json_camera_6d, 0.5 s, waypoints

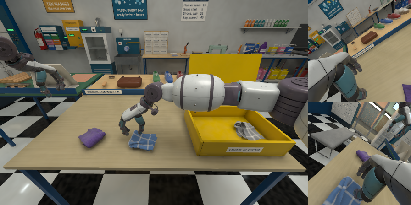R -108 150 611, 0 85 53, -100 -2 4, 45, tips 21 26 153, 34 91 155, 9 91 154. L -522 -64 609, 0 85 52, 0 52 -85, 60, tips 21 -18 153, 34 -98 154, 9 -99 154. Base. Head 0 32. Camera 518, 0 -85 -52
{"right": {"position": [-0.108, 0.150, 0.611], "rotation": [-0.039, 0.525, -0.850, -0.999, -0.017, 0.036], "gripper": 0.045, "thumb": [0.021, 0.026, 0.153], "index": [0.034, 0.091, 0.155], "middle": [0.009, 0.091, 0.154]}, "left": {"position": [-0.522, -0.064, 0.609], "rotation": [1.000, -0.002, 0.001, 0.002, 0.523, -0.852], "gripper": 0.060, "thumb": [0.021, -0.018, 0.153], "index": [0.034, -0.098, 0.154], "middle": [0.009, -0.099, 0.154]}, "base": [0.000, 0.000, 0.000], "head": [-0.001, 0.550]}

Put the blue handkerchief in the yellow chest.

{"right": {"position": [-0.113, 0.192, 0.641], "rotation": [-0.120, 0.524, -0.843, -0.993, -0.058, 0.106], "gripper": 0.045, "thumb": [0.021, 0.025, 0.153], "index": [0.033, 0.091, 0.155], "middle": [0.009, 0.091, 0.154]}, "left": {"position": [-0.521, -0.064, 0.610], "rotation": [1.000, -0.003, 0.001, 0.002, 0.523, -0.852], "gripper": 0.061, "thumb": [0.021, -0.018, 0.153], "index": [0.034, -0.098, 0.154], "middle": [0.009, -0.099, 0.154]}, "base": [0.000, 0.000, 0.000], "head": [-0.003, 0.550]}
